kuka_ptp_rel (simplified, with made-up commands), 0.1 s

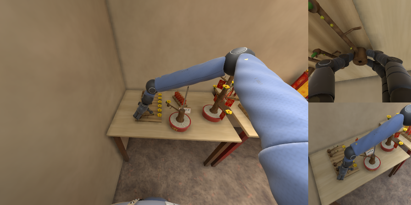R joints 97 15 -115 104 -45 -11 26, 736 162 45, 21 34 -92, -87 50 -1, 32, tips 0 -28 176, 15 27 178, -15 28 178. Torso joints 555. Base. Head 3 41. Camera 141 2 719, 75 4 -66, 5 -100 0

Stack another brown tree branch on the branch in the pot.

PTP_REL {A1 0.30, A2 -0.02, A3 -0.02, A4 0.09, A5 -0.01, A6 0.20, A7 0.18}
GRIP(17.4)
SET_thumb({thumb_x 0.0, thumb_y -1.9, thumb_z 1.0})
SET_index({index_x 0.0, index_y 1.9, index_z 0.5})
SET_middle({middle_x 0.0, middle_y 2.4, middle_z 1.0})
SET_torso({t1 1.3})
